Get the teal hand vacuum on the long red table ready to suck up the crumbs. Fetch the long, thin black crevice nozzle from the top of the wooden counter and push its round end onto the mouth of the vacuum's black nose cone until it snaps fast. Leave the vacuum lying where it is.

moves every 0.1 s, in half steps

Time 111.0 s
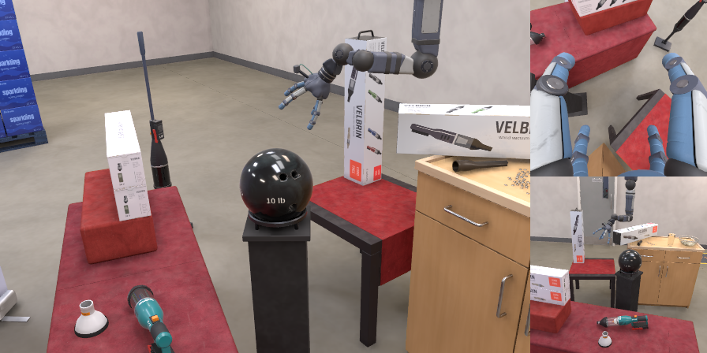C523 R525615672441577524570534563150t500414647i586500647m500586647r414500647e623577648

B472564460
B472566459
B471567459
B470567459
B470566459
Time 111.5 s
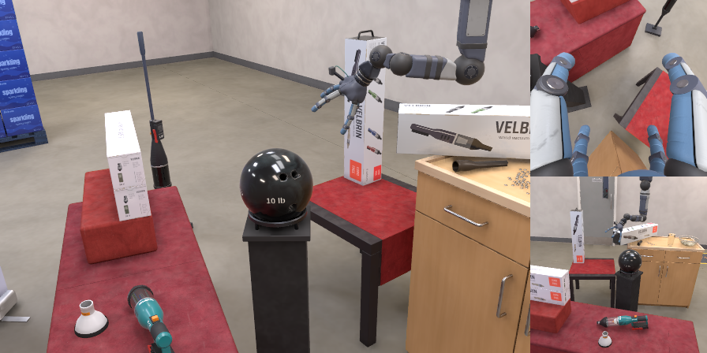C523 R554615655446577533579534551150t500414647i586500647m500586647r414500647e646577617

B471566459
B472565460
B472563461
B473560462
B474557464
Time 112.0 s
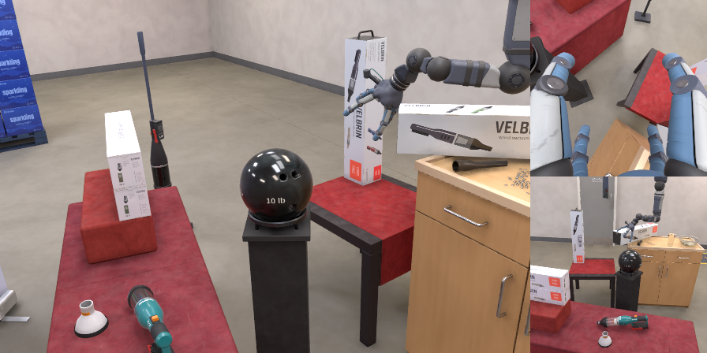C523 R579615635451577541586534539150t500414647i586500647m500586647r414500647e665577583

B476554466
B477551469
B479547471
B481542474
B483537477
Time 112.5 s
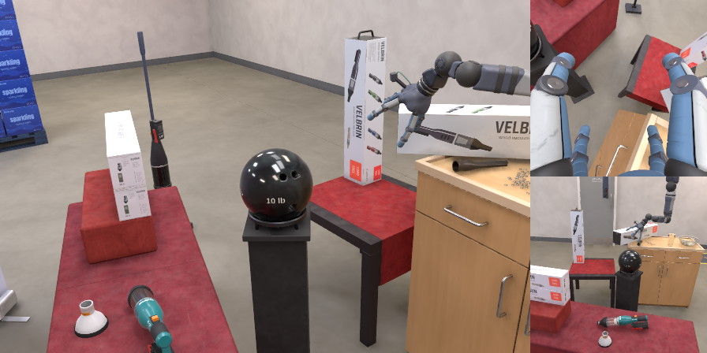C523 R595615617456577546590534529150t500414647i586500647m500586647r414500647e675577555

B485532480
B488526484
B490520487
B493515491
B496509494
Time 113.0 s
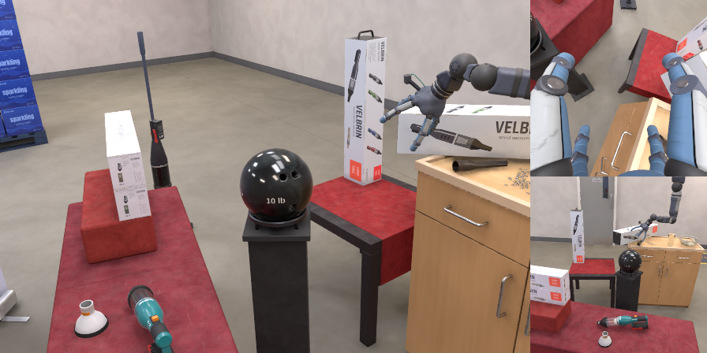C523 R602615608458577548591534524150t500414647i586500647m500586647r414500647e679577541

hold
hold
hold
hold
R502500501
R508502501499498497500t500504500i496500500m500496500r504500500
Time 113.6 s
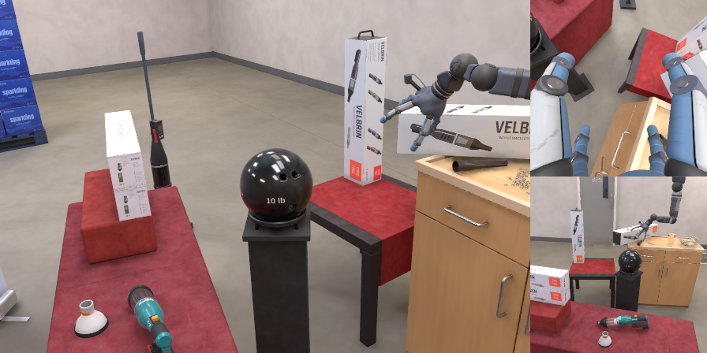C523 R602615609459577549591534524150t500414647i586500647m500586647r414500647e679577540

R521504502499494493500t500507500i493500500m500493500r507500500
R540508504499488487500t500510500i490500500m500490500r510500500
R557514505500484480500t500510500i490500500m500490500r510500500
R569520506502482475500t500509500i490500500m500490500r510500500
R576526507505480474500t500507500i489500500m500489500r511500500
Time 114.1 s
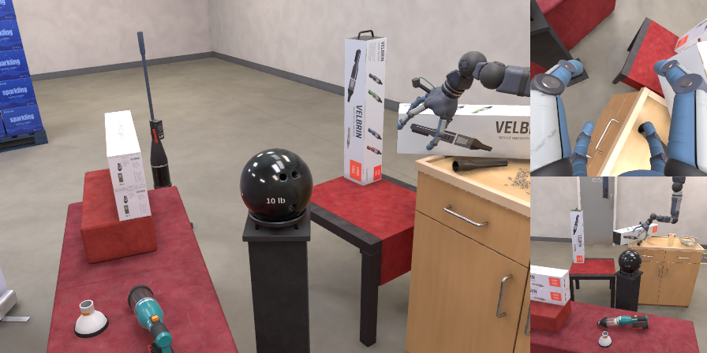C523 R614618609465583544592520535129t500427647i572500647m500572647r428500647e683576537

R578530506507478475500t500505500i489500500m500489500r511500500
R576532505509478475500t500505500i489500500m500489500r511500500
R572528505510478476500t500506500i489500500m500489500r511500500
R573524503510478476500t500507500i489500500m500489500r511500500
R573516503510476476500t500508500i489500500m500489500r511500500
